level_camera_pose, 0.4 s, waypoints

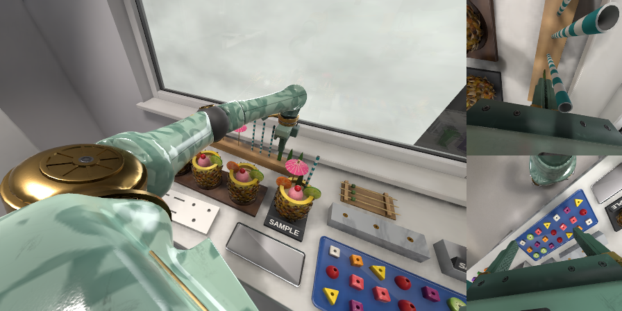R 352 317 -15, 0 100 1, -62 -1 78, 110. L 192 461 547, 1 100 1, 50 -1 86, 2. Base. Head 52 42. Camera 569, 0 68 74, 100 0 0
R588579246500600501438499578110 L548615387501600501550499586002 B500500500 E500500

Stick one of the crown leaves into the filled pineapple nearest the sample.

L548603386501600501550499586000 E499500
